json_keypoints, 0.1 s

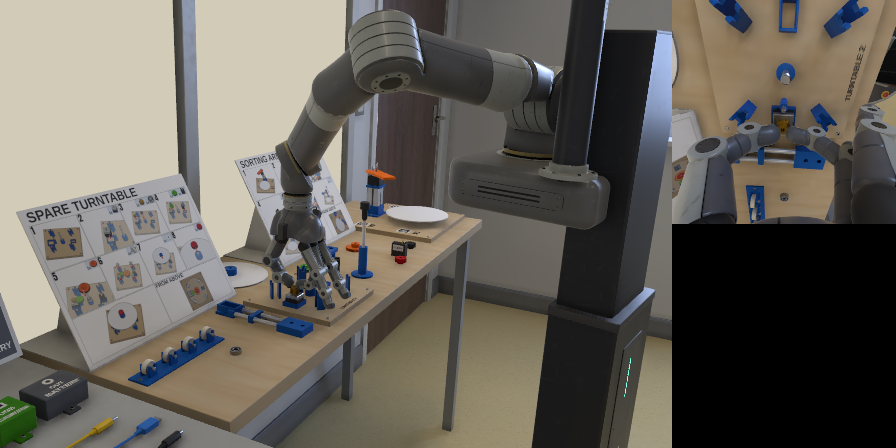R 464 233 855, 1 1 -100, -98 -21 -1, 6, tips 0 -17 159, 30 105 172, 0 12 160, -30 99 175. Base. Camera -429 1189 1356, 61 -75 -27, -77 -64 3
{"arm": {"points": [462.4, 231.9, 975.0, 476.3, 235.3, 855.1, 451.0, 229.8, 854.8], "thumb": [0.0, -16.8, 158.6], "index": [30.3, 104.8, 172.4], "middle": [0.0, 12.4, 160.3], "ring": [-30.3, 98.9, 175.1]}, "base": [0.0, 0.0, 0.000]}

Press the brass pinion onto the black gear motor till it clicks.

{"arm": {"points": [462.5, 232.1, 971.8, 473.5, 234.8, 851.9, 453.9, 230.7, 851.7], "thumb": [0.0, -9.8, 154.6], "index": [30.3, 108.2, 170.0], "middle": [0.0, 1.5, 154.5], "ring": [-30.3, 98.8, 175.2]}}
